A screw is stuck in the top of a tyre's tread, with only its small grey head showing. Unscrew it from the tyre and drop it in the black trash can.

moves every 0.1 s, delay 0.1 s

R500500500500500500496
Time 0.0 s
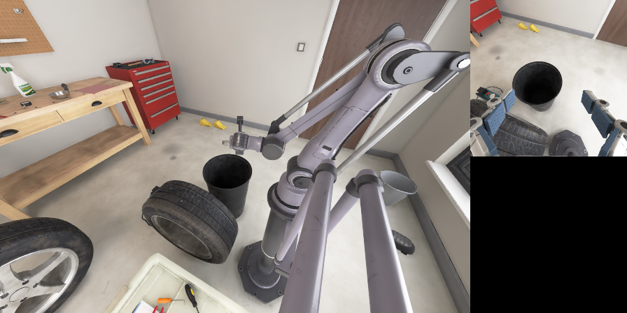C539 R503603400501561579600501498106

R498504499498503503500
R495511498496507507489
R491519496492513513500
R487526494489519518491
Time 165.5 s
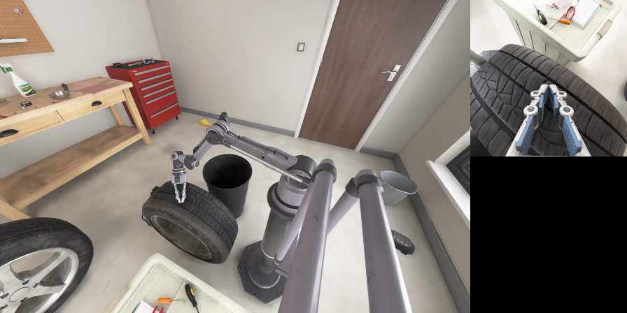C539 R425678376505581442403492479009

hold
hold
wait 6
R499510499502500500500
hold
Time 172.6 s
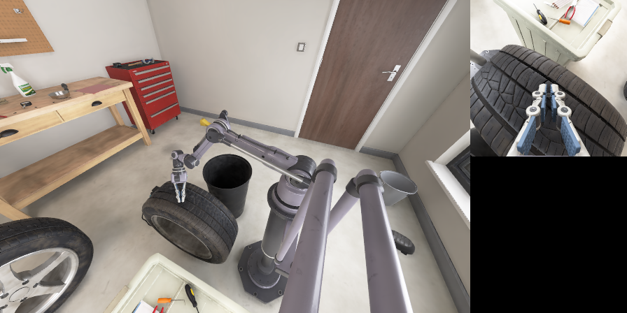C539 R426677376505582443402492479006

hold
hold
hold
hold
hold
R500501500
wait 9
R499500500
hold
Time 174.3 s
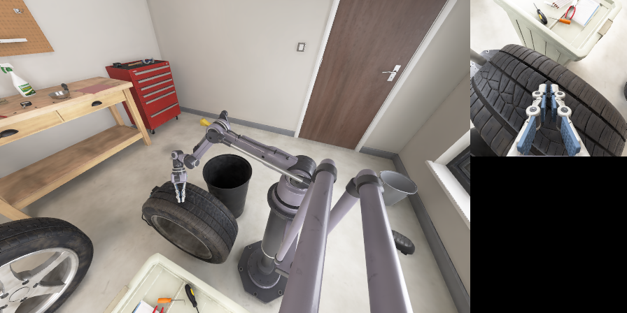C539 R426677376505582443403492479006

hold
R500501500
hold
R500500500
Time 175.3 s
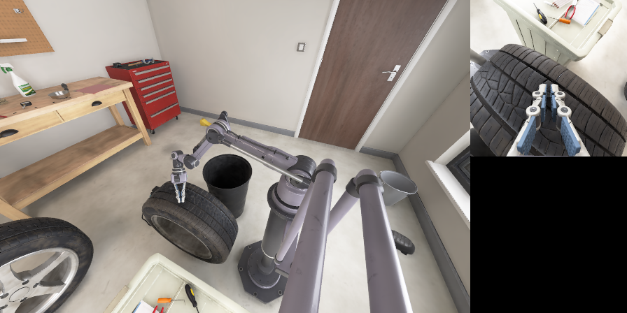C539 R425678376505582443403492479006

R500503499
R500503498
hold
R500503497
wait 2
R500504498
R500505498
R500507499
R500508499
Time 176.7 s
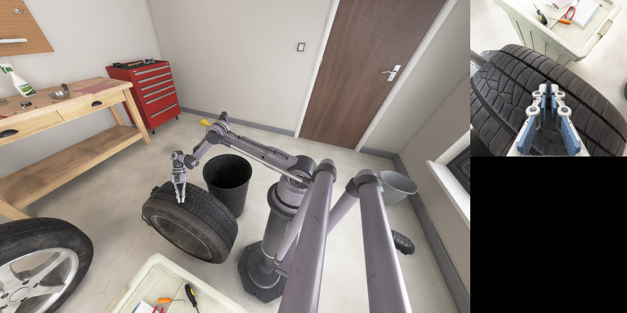C539 R425678376506581442403492479006

R500510499502498500500
R500510499502497500500
hold
R500510499501499500500
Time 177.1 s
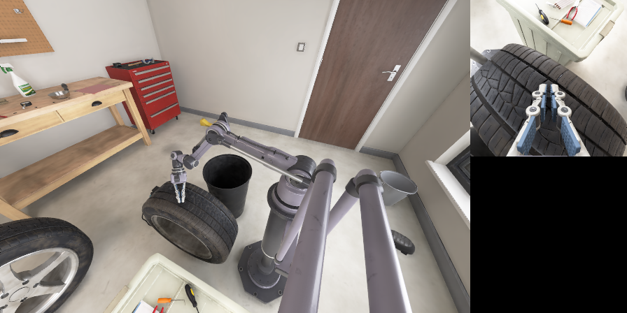C539 R425678376507581442403492477006

hold
hold
R500510499502498500500
R500510499502497500500
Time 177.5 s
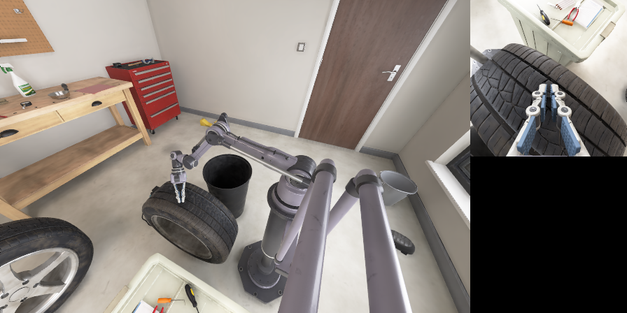C539 R425678376508581442403492476006

hold
hold
R500510499502497500500
R500510499502496500500
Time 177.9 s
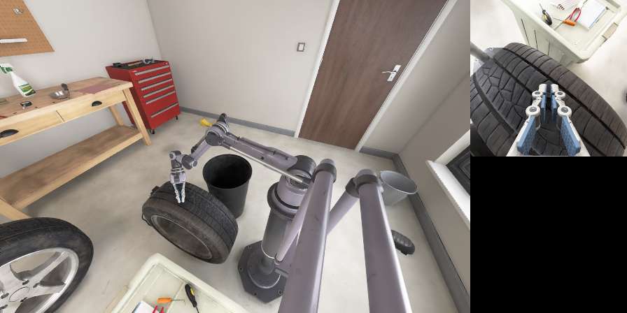C539 R425678376510581443404492473006

hold
hold
R500510499501498501500
R500510499502497501500
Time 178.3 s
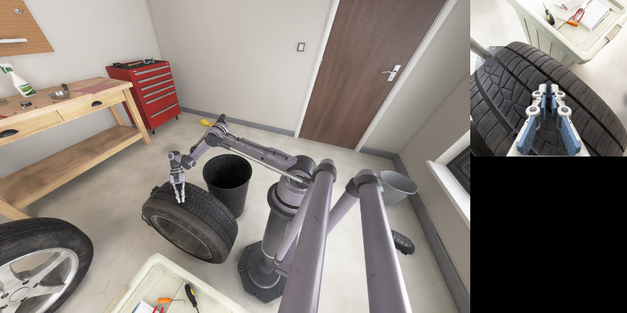C539 R425678376512582444405493470006

R500510499502496500500
R500510499502497500500
hold
hold
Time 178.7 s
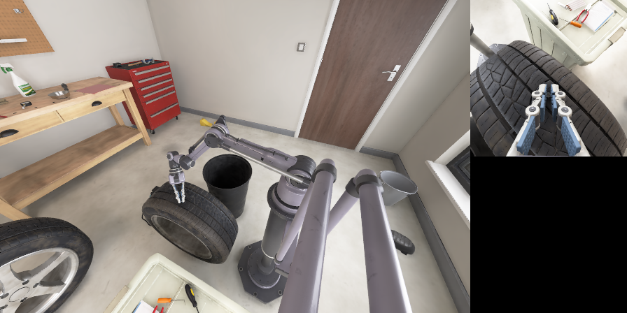C539 R425678376515582445407493465007

R500507499
R500503500
R500500500501502501500
R501498501500506500500
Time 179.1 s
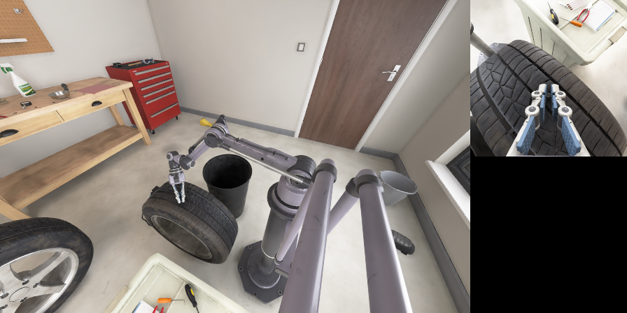C539 R425678376515582445407493465008

R501498501499510500495
R501499501499511501500
R500500501499507501500
hold
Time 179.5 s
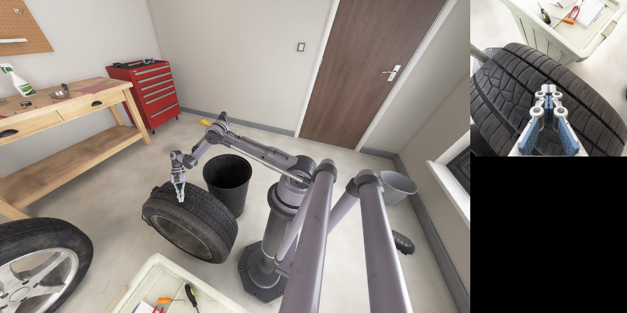C539 R426677376507582444403492477000

hold
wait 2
R500502500
R499503501
R499502501500501500494
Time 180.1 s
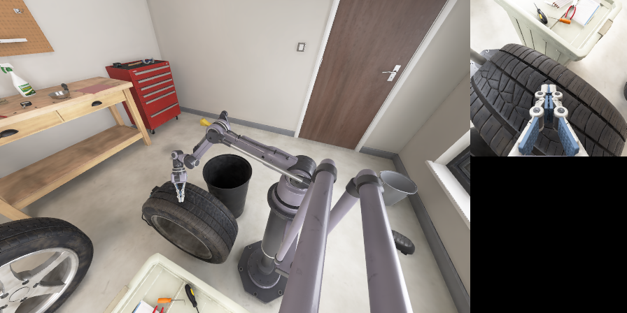C539 R425678376505582443403492479000

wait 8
R499502501
hold
hold
hold
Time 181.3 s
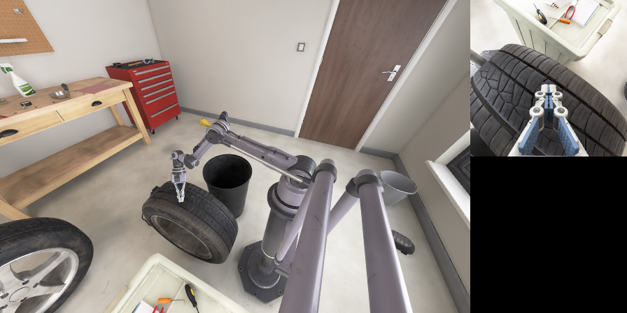C539 R425678377505581442402492479000

R499502502
hold
hold
R500502501501500500500
hold
hold
hold
hold
hold
R500502502
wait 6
R500502502
hold
hold
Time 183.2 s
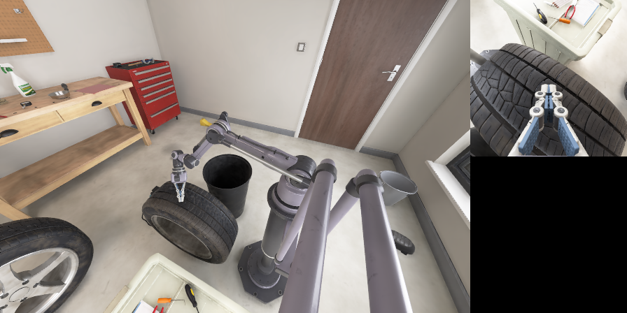C539 R425678377506582442403492479000

hold
R500500500
R500498499
R501498497
R501499497
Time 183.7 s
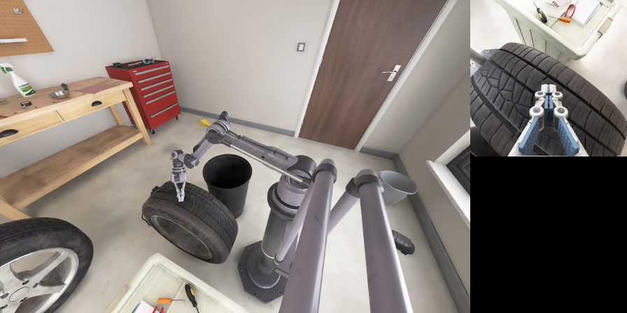C539 R425677377505582443402492479000

R500500498
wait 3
R500501500
hold
R500501500
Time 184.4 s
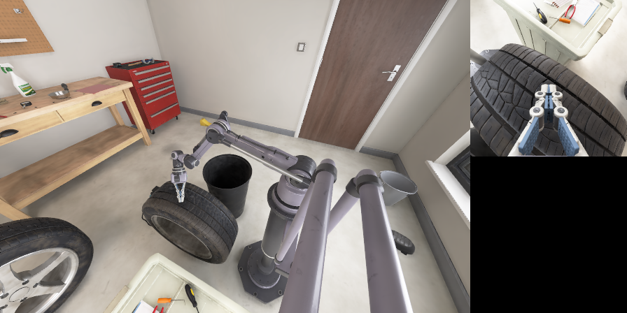C539 R425678376505582443402492479000

hold
hold
hold
R500502500
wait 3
R500503500
hold
hold
R500504500
hold
hold
R500506500
R499507500
hold
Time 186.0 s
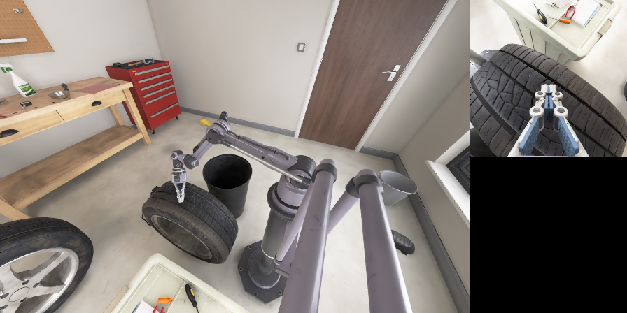C539 R425678376505582442402492479000

hold
R499509499
R499510499
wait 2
R500507500
R500505500
R500503500
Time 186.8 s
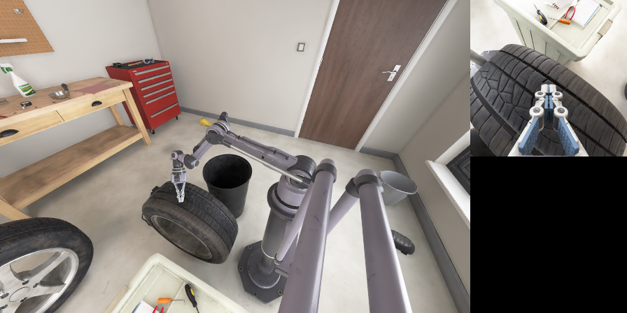C539 R425678376506581442402492479000

hold
R500502500
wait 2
R499502500
R498502500
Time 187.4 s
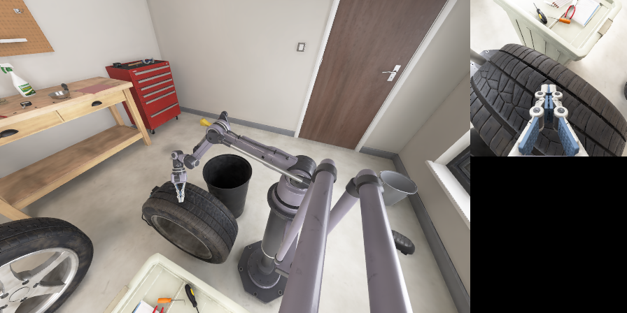C539 R425678376505582443402492479000

hold
R498502499
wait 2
R498502499
R497502499
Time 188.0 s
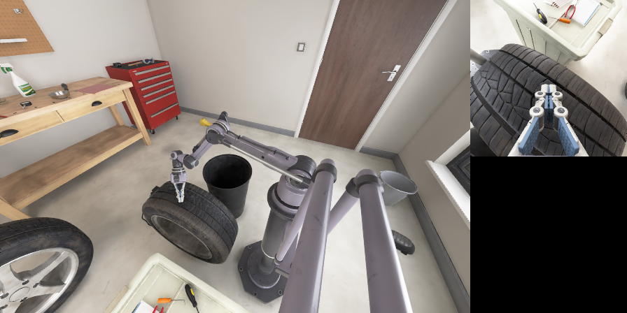C539 R425678376506582443402492479000

hold
hold
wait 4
R498504498
hold
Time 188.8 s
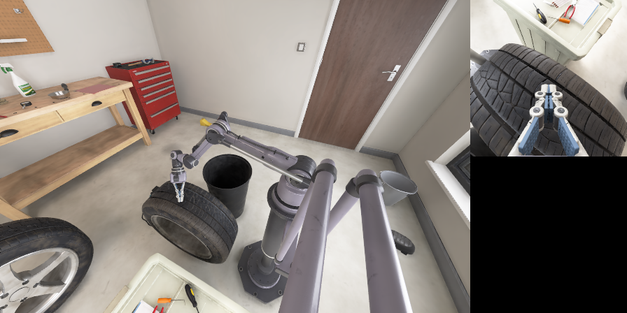C539 R425677376506582443402492479000

hold
R498503498
hold
hold
R497503498
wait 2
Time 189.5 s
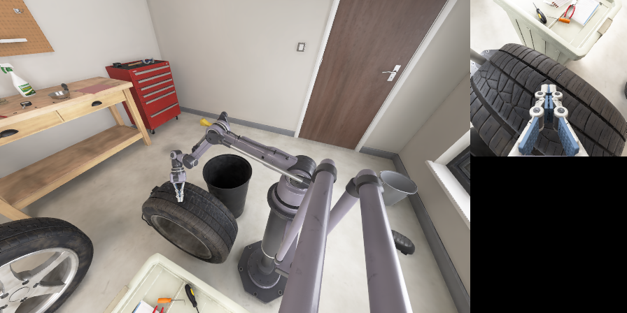C539 R424677377506582443402493479000

hold
hold
R498503497
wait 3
R497503497
hold
hold
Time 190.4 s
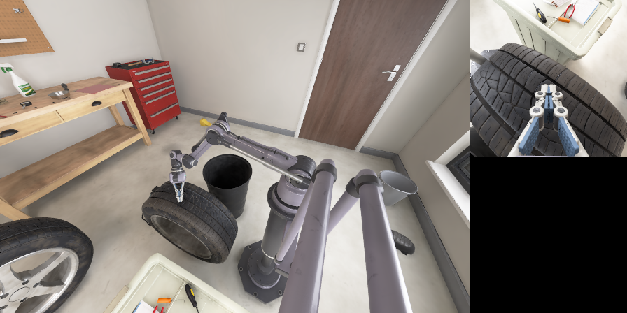C539 R424677377506582443402493479000

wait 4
R497503497
hold
hold
hold
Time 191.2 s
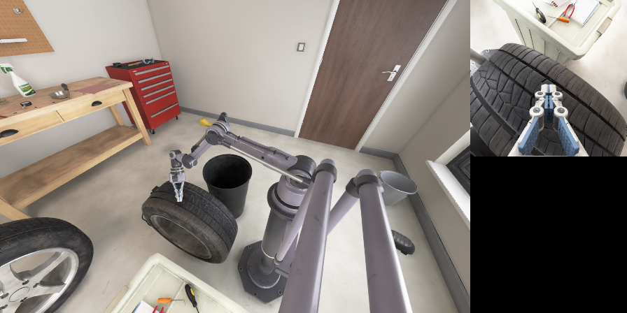C539 R423677377506582443402493479000

hold
R497503496
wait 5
R498502498
hold
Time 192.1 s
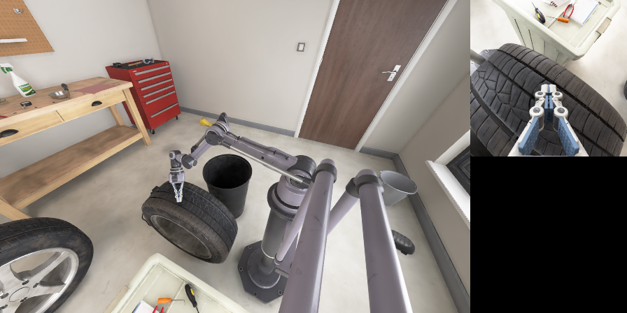C539 R423677376506582443402493479000

hold
hold
R500500499
R502498499
R505498500499500500508
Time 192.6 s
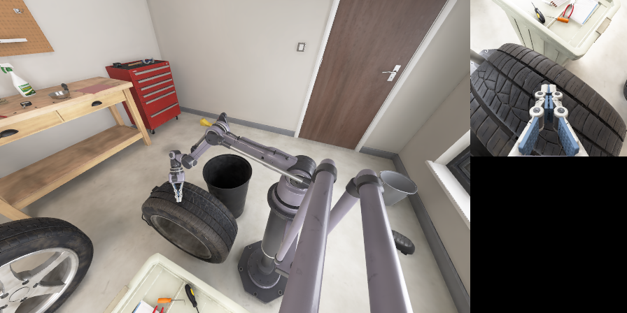C539 R423677376506582443402492479000

R507499500
R506500500499500500500
R504501500
R502501501499500500500
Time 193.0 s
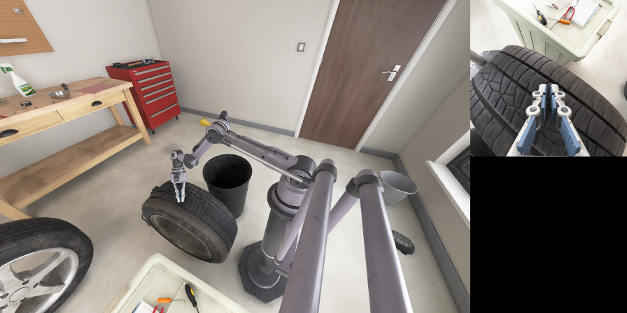C539 R425677376506581442402492479006

hold
hold
hold
hold
R500501500
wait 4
R499499500500500500508
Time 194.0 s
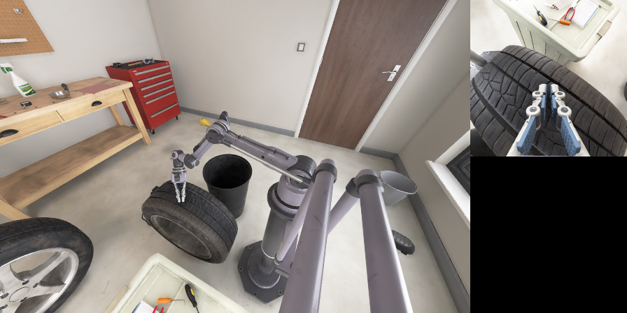C539 R426677376506581442402492479006

R498498501
R497498501
R496498501
hold
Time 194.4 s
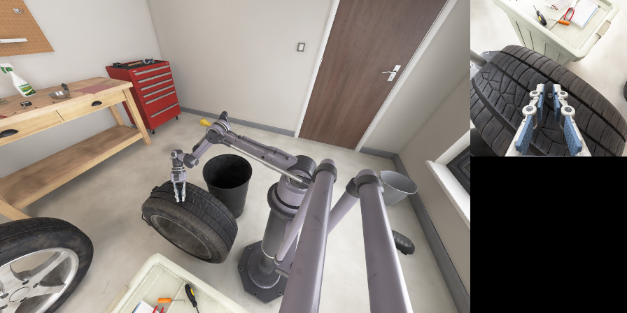C539 R425676377506581442402492479014

R499500500
hold
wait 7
R499501500500500499494
R499502500
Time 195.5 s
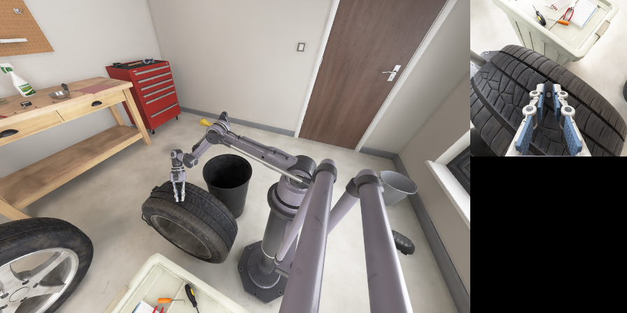C539 R424676377506581442402492479014

hold
R500501500
hold
hold
hold
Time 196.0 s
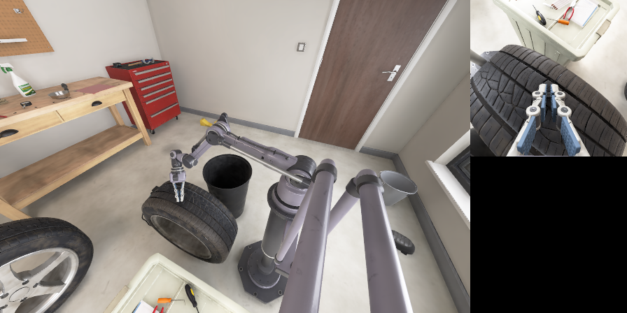C539 R424677377506581441402493479006

hold
hold
R500501500
hold
hold
R500501500
R500502500
R500503500
R500504500
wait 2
R501504499
hold
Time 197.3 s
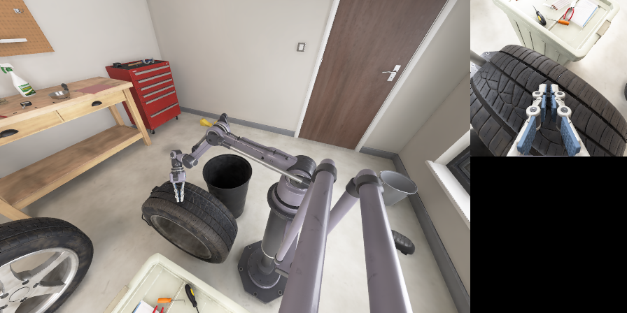C539 R424677377506581441402493479006

hold
R500503498
R500502498
hold
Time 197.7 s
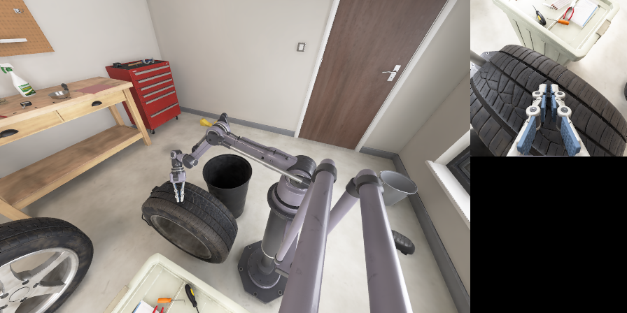C539 R424677377506581441402493480006

hold
R500503499
R500505499
R500506499
R500507499
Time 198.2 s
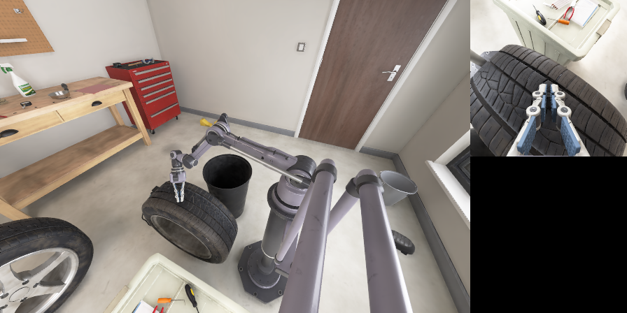C539 R424678377507581441402493479006

R498508501
R496509501
hold
hold
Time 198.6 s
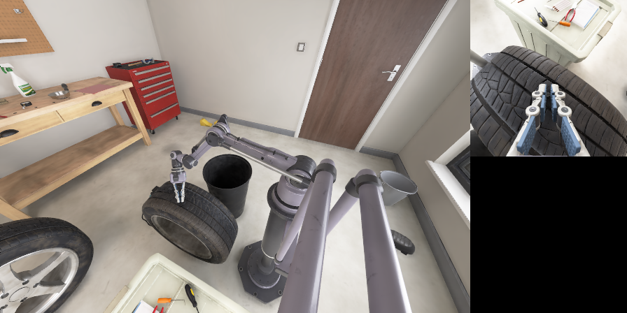C539 R424678376508580440402494479007

R497509501
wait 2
R499506500
R501503500
R501500500
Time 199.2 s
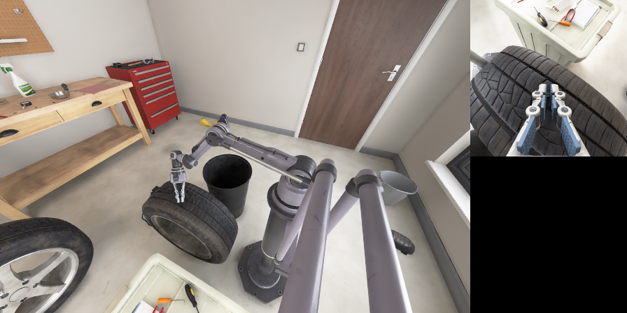C539 R425678376508580441402494479006

R500497500501500501508
R500496501
R501497500
R501499500
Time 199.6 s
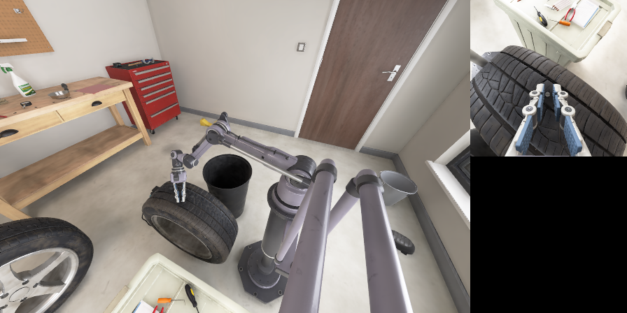C539 R425677376507581441402493479014

hold
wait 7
R501501500500500501494
hold
R501501500
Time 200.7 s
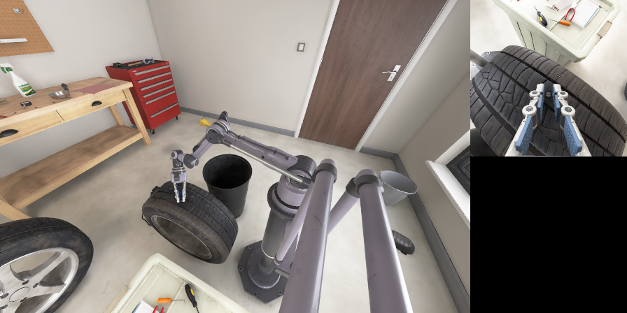C539 R426677376506581441403492479010

R500501500
R500501500
R500501500
hold
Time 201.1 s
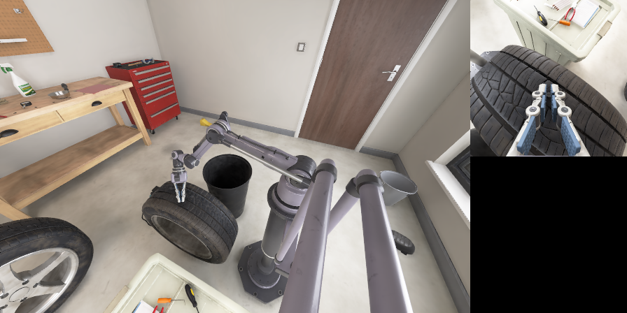C539 R426677376506581441403492479007

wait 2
R500501499
R500502499
hold
R500502500
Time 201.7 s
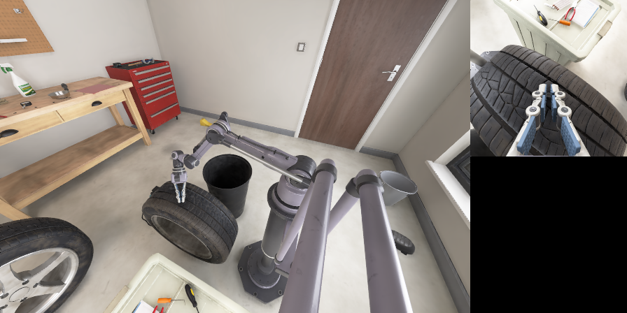C539 R426678376506581441403492479006

hold
R500502499
hold
hold
R500502499
R500502498
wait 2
R500503499
R500505499
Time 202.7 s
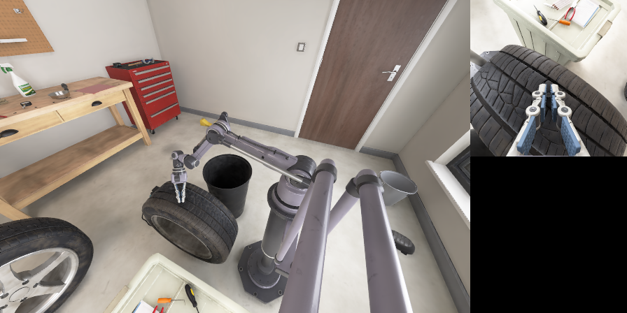C539 R425678376506581441403492479006

R499506499
R499508499
R499509500
R500510500501501500497
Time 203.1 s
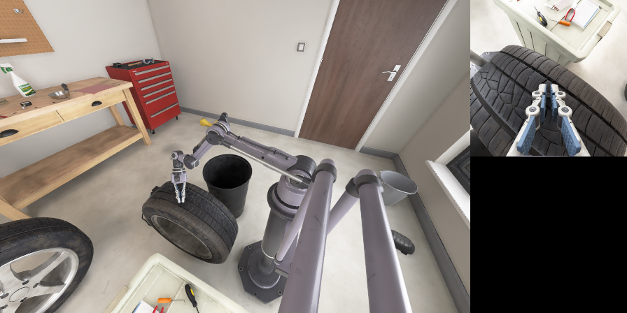C539 R425678376506580441403492479007

hold
R499511499
R499511499
hold
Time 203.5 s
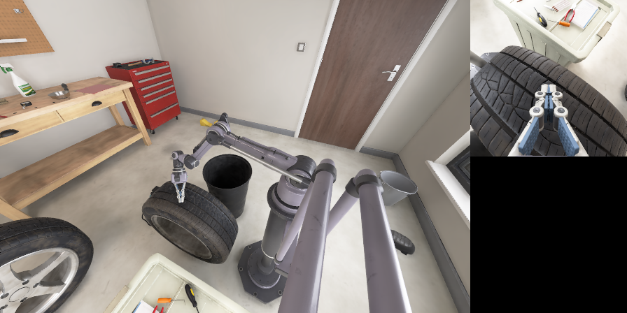C539 R425678376506580440402492479000

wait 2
R499508500
R499506499
R499504499
R499502500501500501505
hold
R500502500501500500500
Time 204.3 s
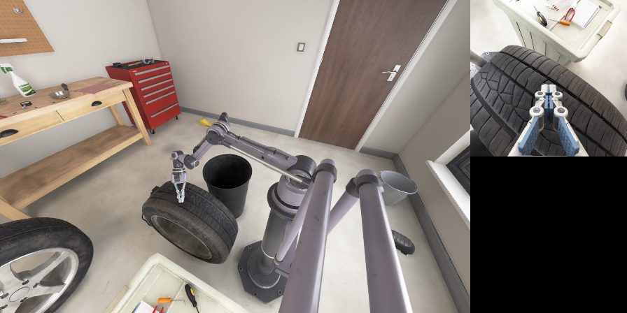C539 R425678376506580441402492479000

R500502500501500500496
hold
R500502500500500500496
hold
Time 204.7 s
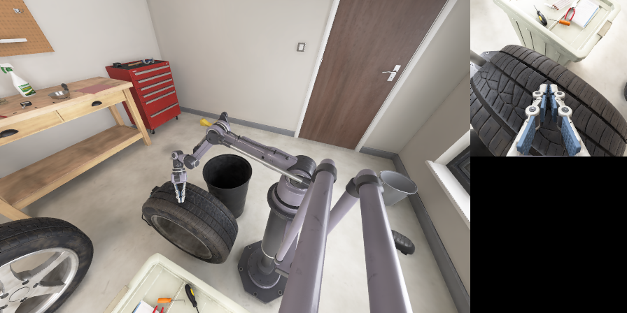C539 R425678376506581441403492479004

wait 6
R500502499
R500503499
hold
hold
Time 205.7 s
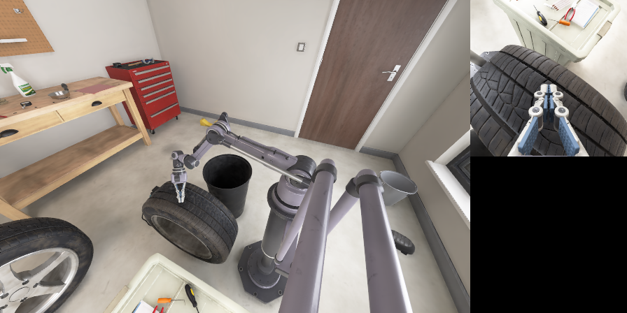C539 R425678376506581441403492479000

R500503499501500500504
hold
R500503500
hold
hold
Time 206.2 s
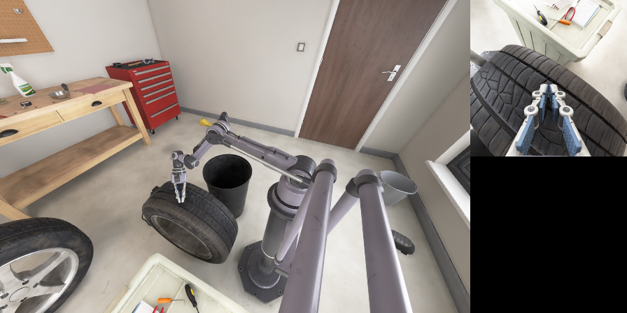C539 R425678376506581442403492479009

hold
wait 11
R500504500
R499506500
R499507500
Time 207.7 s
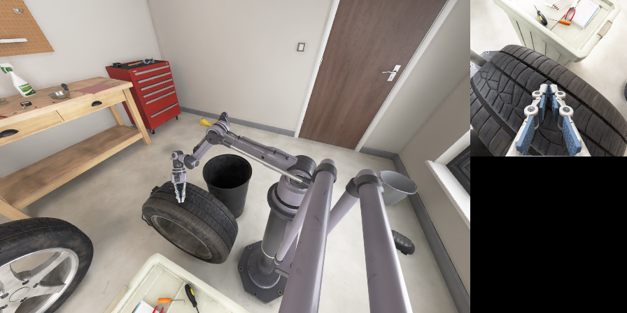C539 R425678376506581441403492479009

R499509500
hold
R500510500502501500497
R499510500502501501508
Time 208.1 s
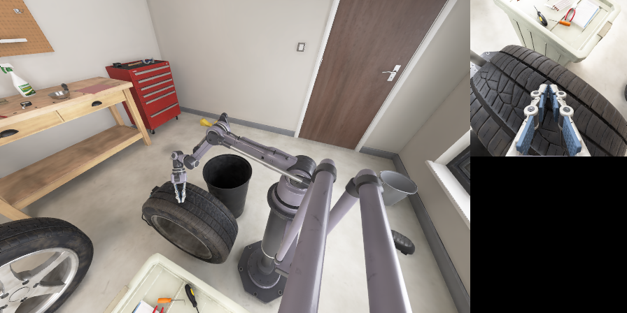C539 R425678376506580441403492479009

R499510500502500501490
R499510500502500500505
hold
hold
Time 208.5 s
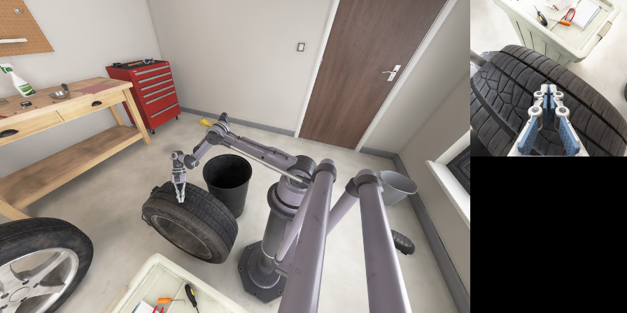C539 R425678376506581441403492479002

R499509500502501501494
hold
hold
hold
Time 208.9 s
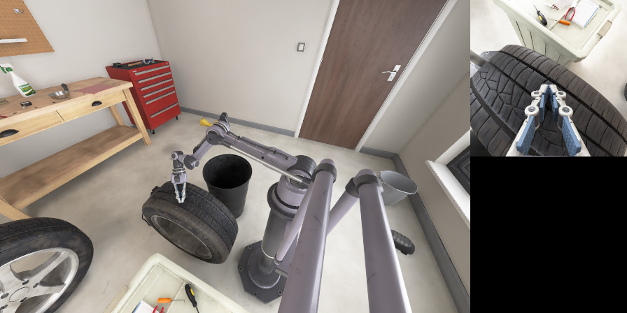C539 R425678376506581441403492479007

R499509500502497500500
R499509500502495500500
hold
hold
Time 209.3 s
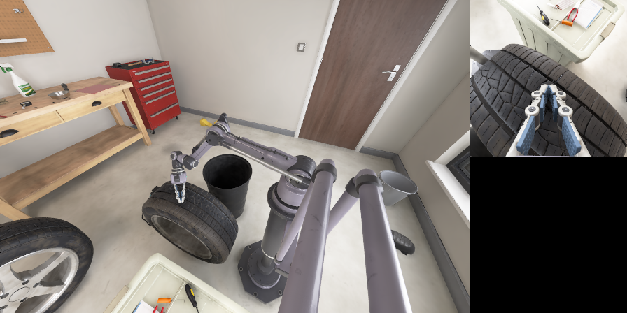C539 R425678376508581442403492475006

R499509500502497500500
R499509500502494500500
hold
hold
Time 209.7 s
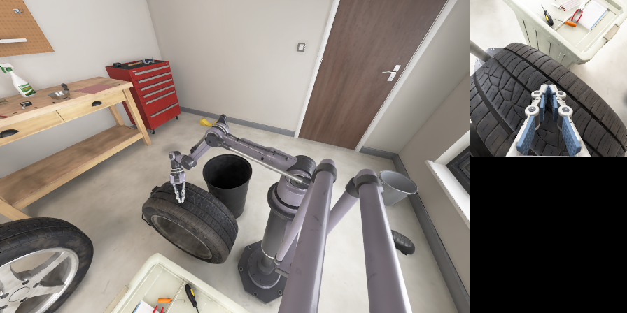C539 R425678376512581443405493470006

R500509500503497501500
R500509500503495501500
R499509500503496501500
hold
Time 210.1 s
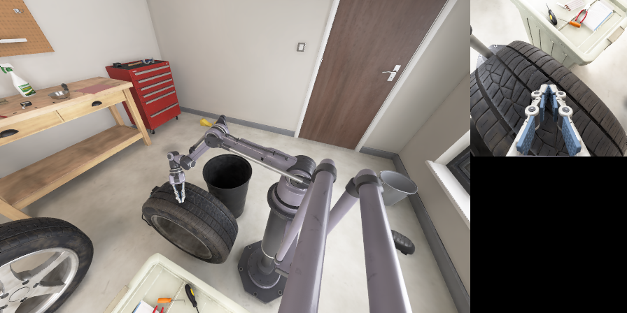C539 R425678376514582444406493466007

hold
R499509500502499501500
R499509500503497501500
R499509500503496501500
